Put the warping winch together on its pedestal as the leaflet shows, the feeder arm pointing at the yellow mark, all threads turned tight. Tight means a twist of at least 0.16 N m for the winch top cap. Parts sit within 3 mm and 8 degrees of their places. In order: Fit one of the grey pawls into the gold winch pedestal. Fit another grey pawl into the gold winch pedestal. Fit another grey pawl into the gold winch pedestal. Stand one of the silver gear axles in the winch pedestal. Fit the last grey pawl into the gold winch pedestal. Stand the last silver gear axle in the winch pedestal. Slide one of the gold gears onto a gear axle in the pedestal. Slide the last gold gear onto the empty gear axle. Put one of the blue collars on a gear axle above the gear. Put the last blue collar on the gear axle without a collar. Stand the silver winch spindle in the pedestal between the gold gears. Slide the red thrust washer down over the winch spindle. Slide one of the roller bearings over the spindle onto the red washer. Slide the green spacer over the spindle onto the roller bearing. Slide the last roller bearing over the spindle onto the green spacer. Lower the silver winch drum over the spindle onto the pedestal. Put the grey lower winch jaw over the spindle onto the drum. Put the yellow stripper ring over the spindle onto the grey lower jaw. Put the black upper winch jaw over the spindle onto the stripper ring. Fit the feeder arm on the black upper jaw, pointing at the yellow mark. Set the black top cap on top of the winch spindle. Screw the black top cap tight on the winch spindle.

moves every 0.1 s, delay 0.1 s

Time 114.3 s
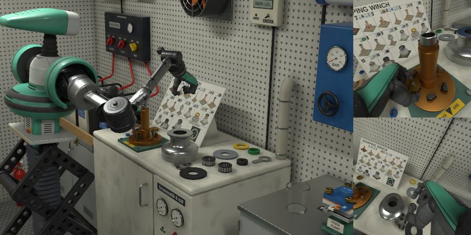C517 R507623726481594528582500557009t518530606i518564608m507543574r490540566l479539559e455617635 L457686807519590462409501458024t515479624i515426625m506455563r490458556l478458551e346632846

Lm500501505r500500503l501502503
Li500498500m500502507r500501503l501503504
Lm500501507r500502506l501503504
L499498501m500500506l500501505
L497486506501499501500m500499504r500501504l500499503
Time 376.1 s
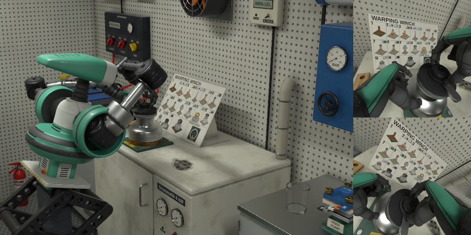C517 R465651796499600501590500543050t512512624i524578625m506578625r490543556l478542551e478597707 L454665810540570440418498443045t515494624i515413625m507457574r490460566l479461560e330639826

Ri499502500r500499506l501499504
R502496494t501501500 L495496503
R506488483r500499504l500500502 L486488510500501500500
R511480470r500500502 L475480518
R516474458r500500502l500500502e522501462 L466474525501502500500
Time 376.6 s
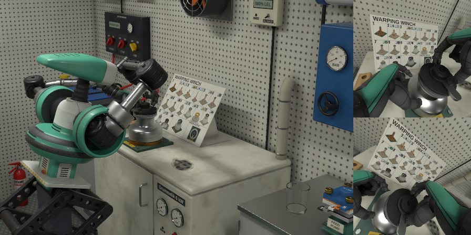C517 R466650793499600500590500543057t515510624i523582625m506583625r490541564l478540557e479597704 L452664812539570440418498443045t515494624i515413625m507457574r490460566l479461560e328636824

R517473451e522503455 L461472530
R516474448l501500501e517502452 L459472532500500500500
R512477452l501500501e510500454 L460477530
R509480460e506500462 L466481526499499500500
R506486472 L476487518
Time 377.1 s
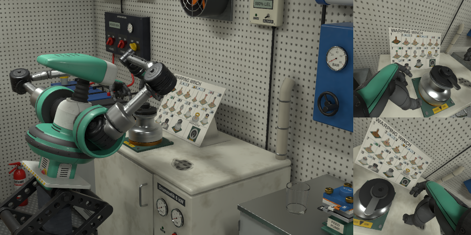C517 R473637770500600501590500543057t515511624i523582625m506583625r490541566l479539559e487597682 L434651827540570441418498443045t515494624i515413625m507457574r490460566l479461560e316627811

R503493486 L488494509
hold
hold
hold
hold
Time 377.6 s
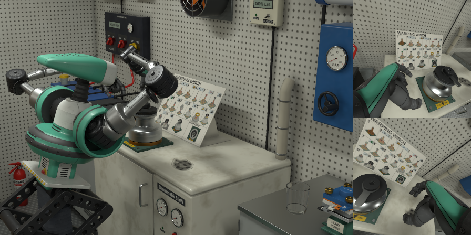C517 R475634763500600501590500543057t515511624i523582625m506583625r490541566l479539559e488597675 L427648831540569440418498443045t515494624i515413625m507457574r490460566l479461560e314627808

hold
hold
hold
hold
hold
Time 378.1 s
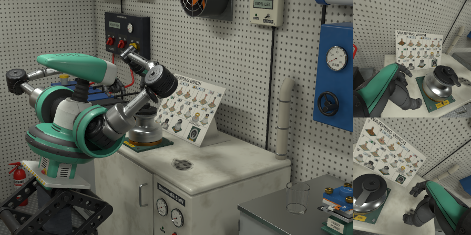C517 R475634763500600501590500543057t515511624i523582625m506583625r490541566l479539559e488597675 L428648831540570440418498443045t515494624i515413625m507457574r490460566l479461560e314627808

hold
hold
hold
hold
hold
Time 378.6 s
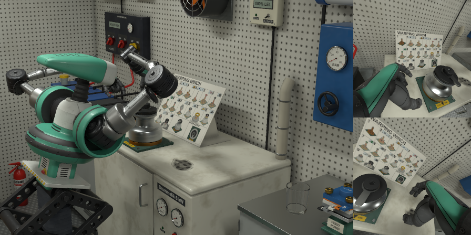C517 R475634763500600501590500543057t515511624i523582625m506583625r490541566l479539559e488597675 L427648831540570440418498443045t515494624i515413625m507457574r490460566l479461560e314627808

done
